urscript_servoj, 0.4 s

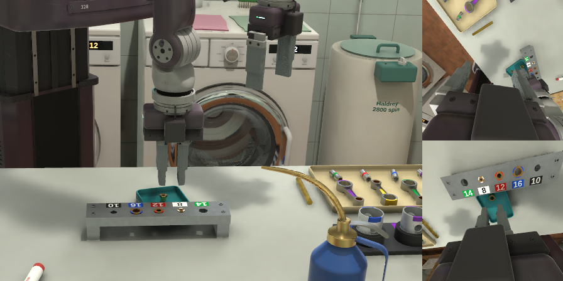R joints -15 55 18 104 1 3 52, 393 -101 892, 0 0 -100, -61 -79 0, 21. L joints -16 31 20 98 0 31 27, 443 77 1049, 0 0 -100, 20 -98 0, 94. Torso joints 857. Camera 1178 -841 1390, -64 68 -37, 71 70 5
servoj([-0.2594, 0.9632, 0.3083, 1.8138, 0.0098, 0.0511, 0.9118]) # right
rq_move(198) # right
servoj([-0.2831, 0.5456, 0.3520, 1.7030, 0.0039, 0.5411, 0.4797]) # left
rq_move(0) # left
set_torso([0.857])

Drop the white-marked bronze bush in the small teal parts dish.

servoj([-0.1592, 1.0435, 0.2410, 1.6638, -0.0157, 0.1872, 0.8370]) # right
servoj([-0.2835, 0.5447, 0.3522, 1.7042, 0.0034, 0.5408, 0.4805]) # left
